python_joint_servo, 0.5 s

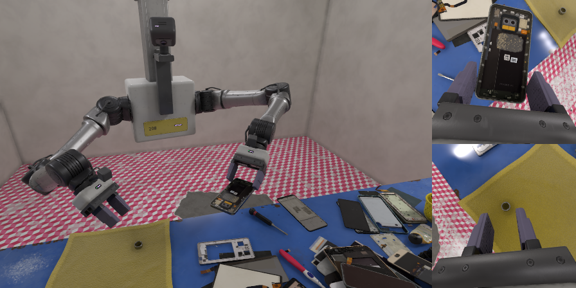R joints 55 43 -34 94 -102 76 -18, 630 -257 102, 45 55 -70, 78 -63 0, 36. L joints 106 36 -108 90 -72 34 -8, 654 100 133, 43 -60 -68, -82 -57 -1, 75. Torso joints 108. Base. Camera 1195 -228 538, -83 37 -41, 40 92 1
right.servo_j([0.967, 0.754, -0.593, 1.637, -1.780, 1.328, -0.307])
right.gripper.move(0.036)
left.servo_j([1.843, 0.637, -1.891, 1.564, -1.249, 0.595, -0.146])
left.gripper.move(0.075)
torso.move(0.108)
base.move(0.000, 0.000, 0.000)

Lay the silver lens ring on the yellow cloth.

right.servo_j([0.975, 0.794, -0.569, 1.668, -1.740, 1.359, -0.299])
left.servo_j([1.843, 0.636, -1.892, 1.564, -1.249, 0.594, -0.145])
left.gripper.move(0.069)
